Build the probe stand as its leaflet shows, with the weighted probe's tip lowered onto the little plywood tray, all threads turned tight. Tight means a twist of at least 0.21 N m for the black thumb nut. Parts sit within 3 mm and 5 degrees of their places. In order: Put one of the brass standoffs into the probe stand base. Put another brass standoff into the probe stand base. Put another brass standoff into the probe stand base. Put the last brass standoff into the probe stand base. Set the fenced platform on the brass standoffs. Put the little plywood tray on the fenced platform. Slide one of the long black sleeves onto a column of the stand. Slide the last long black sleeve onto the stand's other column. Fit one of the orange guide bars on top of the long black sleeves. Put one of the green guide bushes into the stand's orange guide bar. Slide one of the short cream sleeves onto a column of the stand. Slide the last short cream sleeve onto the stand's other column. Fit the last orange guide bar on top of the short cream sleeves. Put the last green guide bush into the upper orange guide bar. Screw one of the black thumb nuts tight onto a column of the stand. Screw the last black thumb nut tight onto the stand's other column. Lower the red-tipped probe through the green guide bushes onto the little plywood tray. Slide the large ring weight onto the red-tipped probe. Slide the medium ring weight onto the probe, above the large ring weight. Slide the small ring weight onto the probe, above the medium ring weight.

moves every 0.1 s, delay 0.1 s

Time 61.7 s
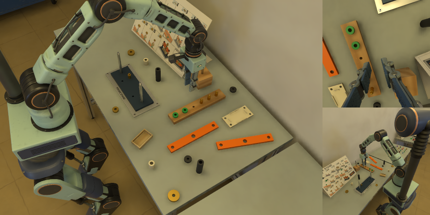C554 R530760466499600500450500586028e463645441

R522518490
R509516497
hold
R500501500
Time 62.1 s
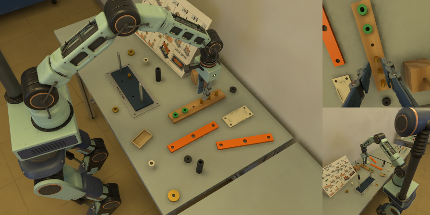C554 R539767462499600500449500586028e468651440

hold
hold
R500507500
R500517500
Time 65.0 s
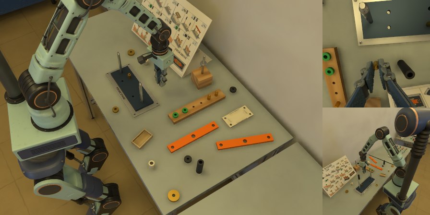C554 R488765480501600500431501572012e440628446

R439503523499492501500
R441504522500493501500
R446506520
R453509517500498501500
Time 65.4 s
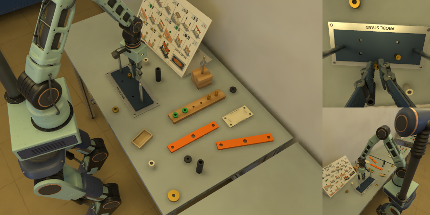C554 R462767490501600500423501564012e428625451

R469514512
R486517506
R496512501
R499504500
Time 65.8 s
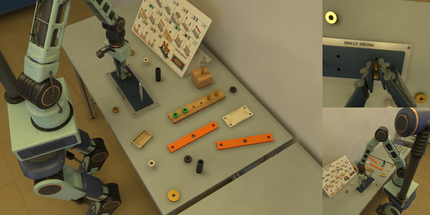C554 R450773494500600500423501563012e427627457

hold
hold
hold
R500502500
R500505500
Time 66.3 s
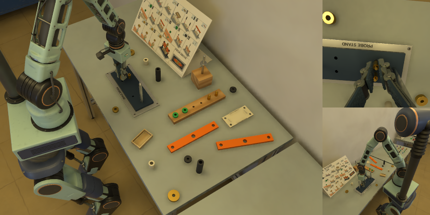C554 R450774494500600500423500564012e427628457

R500506500
R500505500
R500505500
R500506500
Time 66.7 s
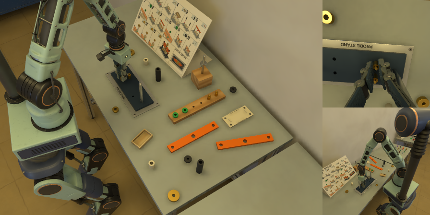C554 R450776494500600500423500563012e428629459

R500506500
R500505500
hold
R500500500
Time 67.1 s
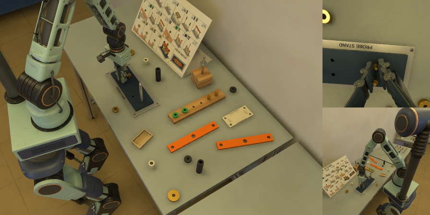C554 R450778494500600500423500563012e429630460

hold
hold
hold
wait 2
R500500500500500500510
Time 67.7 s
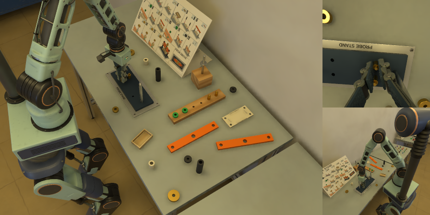C554 R450778494500600500423500563012e429630460

R500500500500500500509
hold
hold
R500498500
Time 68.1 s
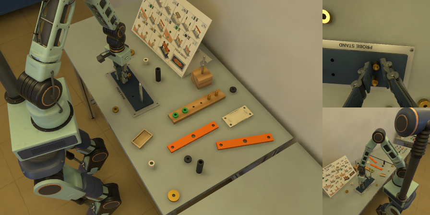C554 R450778494500600500423500563022e429630460

R500489500
R501477500
R501462500
R503451500500500500506
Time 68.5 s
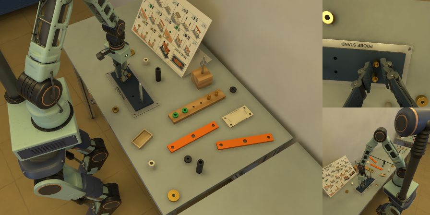C554 R450771494500600500423500564022e425624453

R511452497
R522461494
R538478490
R552492486
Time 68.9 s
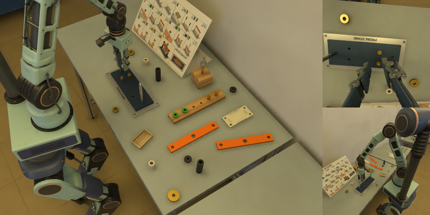C554 R457752492501600501423500563028e422619442

R558501483
R560503483
R559504483
R559504483
